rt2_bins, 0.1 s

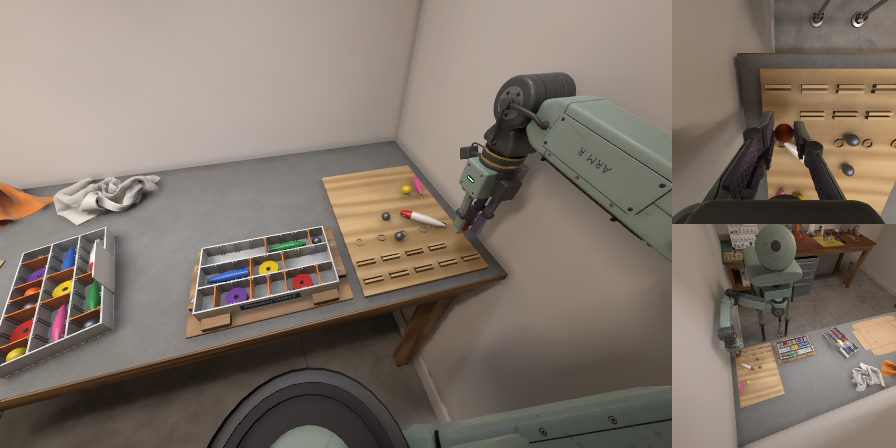R 527 -375 880, 0 0 -100, 0 100 0, 24. Base. Head -14 46. Camera 234 -20 1261, 67 -17 -72, -24 -97 0

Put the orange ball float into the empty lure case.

0 127 148 129 128 128 128 214 128 128 128 128 128
